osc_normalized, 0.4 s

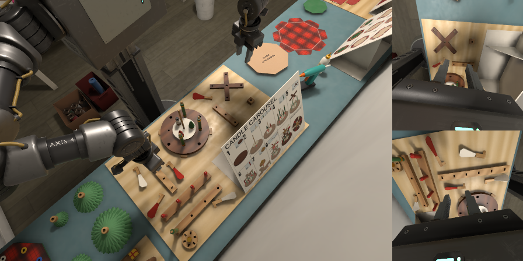R 442 -285 198, 0 0 -100, -100 2 0, 35. L 450 240 280, 0 0 -100, 96 -28 0, 40. Base. Camera 712 -303 877, -31 28 -91, 77 63 -7

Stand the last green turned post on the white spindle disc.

[0.487, -0.327, 0.025, -0.004, 0.010, -0.065, 0.31, 0.000, 0.000, 0.000, 0.000, 0.000, 0.000, 0.28, 0.000, 0.000, 0.000]
